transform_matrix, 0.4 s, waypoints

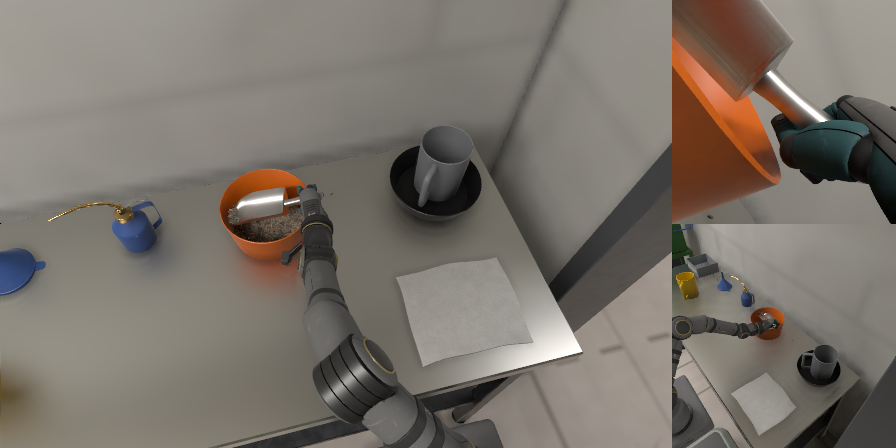R 690 113 95, 61 -30 -74, 78 7 62, 0, tips 34 70 71, 16 35 54, 3 38 58. Camera 75 217 963, 52 -13 -84, -24 -97 0
matrix: 0.135 0.782 0.609 0.690 0.952 0.068 -0.299 0.113 -0.275 0.620 -0.735 0.095; gripper: 0.000; thumb: 0.034 0.070 0.071; index: 0.016 0.035 0.054; middle: 0.003 0.038 0.058

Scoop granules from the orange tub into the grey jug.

matrix: 0.228 0.743 0.630 0.684 0.973 -0.164 -0.160 0.105 -0.015 0.649 -0.760 0.110; index: 0.016 0.038 0.050; middle: 0.003 0.040 0.055
